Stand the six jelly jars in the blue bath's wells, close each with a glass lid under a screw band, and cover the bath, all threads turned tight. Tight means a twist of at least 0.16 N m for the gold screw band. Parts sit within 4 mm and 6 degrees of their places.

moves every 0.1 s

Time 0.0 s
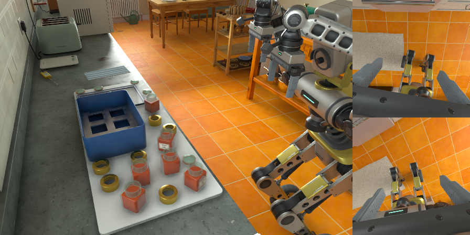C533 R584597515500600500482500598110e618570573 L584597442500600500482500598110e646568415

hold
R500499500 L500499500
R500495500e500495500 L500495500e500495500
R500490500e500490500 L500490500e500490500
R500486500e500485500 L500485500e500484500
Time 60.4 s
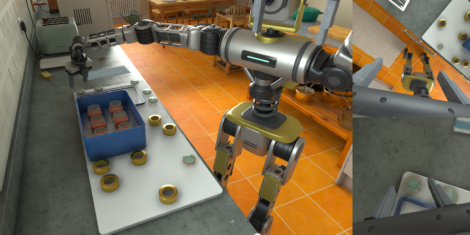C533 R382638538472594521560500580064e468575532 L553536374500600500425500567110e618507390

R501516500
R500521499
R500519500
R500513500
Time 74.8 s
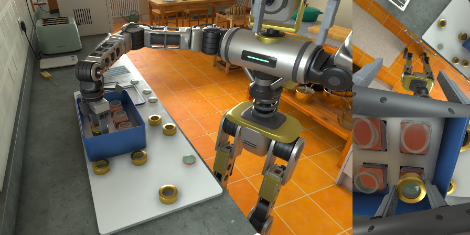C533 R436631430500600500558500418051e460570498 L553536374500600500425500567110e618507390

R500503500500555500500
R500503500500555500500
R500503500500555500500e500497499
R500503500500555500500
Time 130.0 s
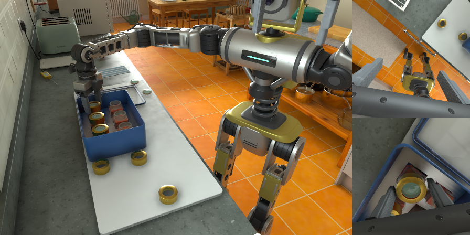C533 R420631470500600500533500594063e465577526 L553536374500600500425500567110e618507390

hold
hold
hold
R500500500500501500500
R500500500500517499493e499497499
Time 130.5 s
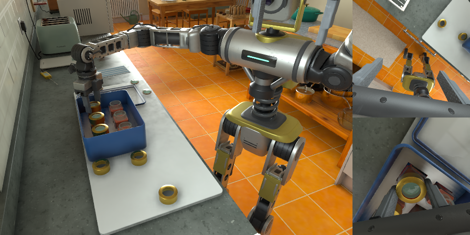C533 R420631470500600500536500593052e465577526 L553536374500600500425500567110e618507390

R500501500500538499504
R500501500500549500500
R500501500500552500500
R500501500500552499500
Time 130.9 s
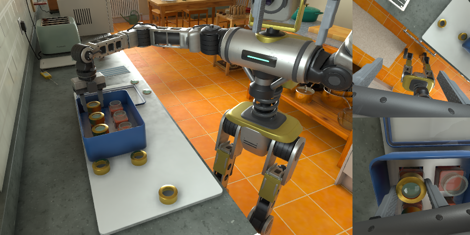C533 R420631470500600500588500548052e465577526 L553536374500600500425500567110e618507390

R500501500499552499500
R500501500499553500500
R499502500499553500500
R499502499500552500500
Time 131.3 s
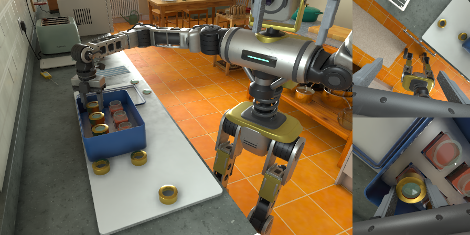C533 R420631470500600499596500474052e465578526 L553536374500600500425500567110e618507390

R499502499500552500500e500496501
R499502500499553500500
R499502500499553500500
R499502500499552500500
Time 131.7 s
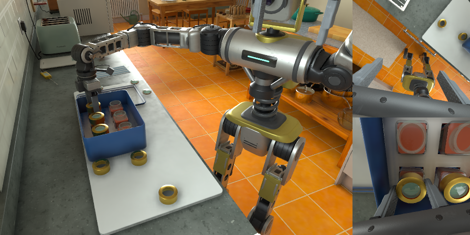C533 R420631470499600499551500414052e465577526 L553536374500600500425500567110e618507390

R499502500499552500500
R499502500499553500500
R499503500499553500500
R499503500499552500500
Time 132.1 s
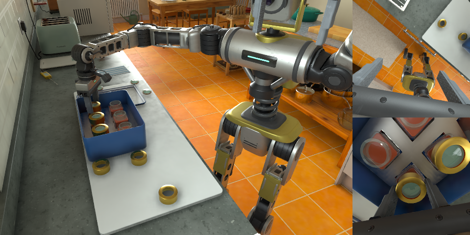C533 R420632470499600500487500401052e465577526 L553536374500600500425500567110e618507390

R499503500499552500500
R499503500499553500500
R499503500499553500500
R499503500499552501500
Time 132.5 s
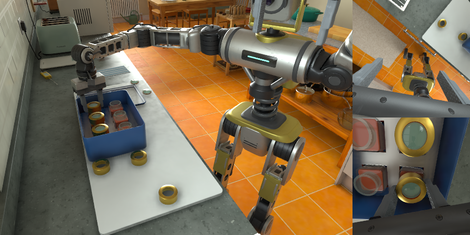C533 R420632470499600500422500438052e465578526 L553536374500600500425500567110e618507390

R499503500499552501500
R499503500499544501500
R499503500499534500500e500497501
R499502500499525501500
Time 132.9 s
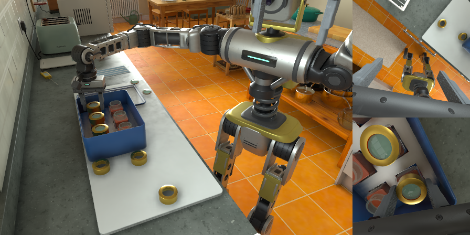C533 R420632470499600500400499497054e465578526 L553536374500600500425500567110e618507390

R499502501500519501500
R499502500500512500500
R499502501500506500500
hold
